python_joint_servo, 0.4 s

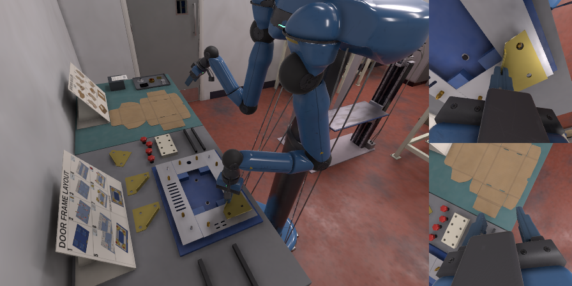R joints 37 -2 141 1 -103 -1, 395 -445 289, 48 -34 -81, -57 -82 0, 60. L joints 3 -31 131 0 -100 -118, 241 224 82, 0 0 -100, -91 42 0, 2. Torso joints 804. Base. Camera 358 791 861, -7 -76 -64, -100 7 3
right.servo_j([0.639, -0.043, 2.470, 0.016, -1.794, -0.019])
right.gripper.move(0.060)
left.servo_j([0.051, -0.549, 2.289, -0.001, -1.739, -2.054])
left.gripper.move(0.002)
torso.move(0.804)
base.move(0.000, 0.000, 0.000)

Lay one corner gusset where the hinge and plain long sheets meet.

right.servo_j([0.640, -0.044, 2.470, 0.017, -1.794, -0.020])
left.servo_j([0.038, -0.539, 2.270, -0.010, -1.743, -2.036])
left.gripper.move(0.000)
base.move(0.000, 0.000, -0.001)
